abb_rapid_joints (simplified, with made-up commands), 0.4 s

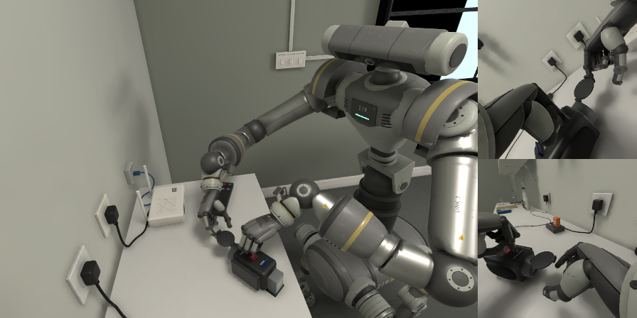R joints 65 33 -54 88 80 -49 25, 642 -11 909, -27 61 -75, 91 41 0, 24, tips 13 14 105, 13 65 105, 5 37 62, -8 33 55, -18 32 50. L joints 57 37 -59 120 4 -80 65, 618 93 923, 35 -1 -94, -94 0 -35, 0, tips 17 -37 68, 15 -39 104, 5 -37 63, -9 -34 56, -19 -33 50. Torso joints 214. Camera 802 503 1453, -34 -79 -51, -91 42 -4
T_ROB_R: MoveAbsJ [64.6,32.8,-54.4,88.4,80.4,-49.1,24.8], v10, fine, tool0;
T_ROB_R: g_MoveTo 24.0;
T_ROB_R: Set_thumb [12.8,14.1,104.8];
T_ROB_R: Set_index [13.0,64.6,105.4];
T_ROB_R: Set_middle [5.5,36.7,62.1];
T_ROB_R: Set_ring [-8.1,33.4,55.4];
T_ROB_R: Set_little [-18.0,32.4,49.5];
T_ROB_L: MoveAbsJ [57.3,37.1,-58.7,120.2,3.8,-80.2,65.1], v10, fine, tool0;
T_ROB_L: g_MoveTo 0.0;
T_ROB_L: Set_thumb [17.4,-36.6,67.7];
T_ROB_L: Set_index [14.7,-38.9,104.1];
T_ROB_L: Set_middle [5.4,-36.5,62.5];
T_ROB_L: Set_ring [-8.7,-34.1,55.5];
T_ROB_L: Set_little [-18.8,-32.5,50.5];
Set_torso [213.5];

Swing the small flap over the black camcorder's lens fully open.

T_ROB_R: MoveAbsJ [68.1,32.9,-56.0,94.9,72.9,-52.7,34.7], v100, fine, tool0;
T_ROB_R: g_MoveTo 23.5;
T_ROB_R: Set_thumb [12.9,14.2,104.8];
T_ROB_R: Set_index [13.1,64.7,105.4];
T_ROB_R: Set_middle [5.5,36.7,62.2];
T_ROB_R: Set_ring [-8.1,34.1,54.6];
T_ROB_R: Set_little [-17.8,32.5,49.6];
T_ROB_L: MoveAbsJ [57.1,37.0,-59.1,119.7,4.0,-80.1,65.0], v20, fine, tool0;
T_ROB_L: Set_thumb [17.9,-37.0,67.8];
T_ROB_L: Set_index [15.4,-35.2,102.7];
T_ROB_L: Set_middle [5.6,-36.5,62.7];
T_ROB_L: Set_ring [-8.7,-34.1,55.4];
T_ROB_L: Set_little [-18.6,-32.7,50.6];
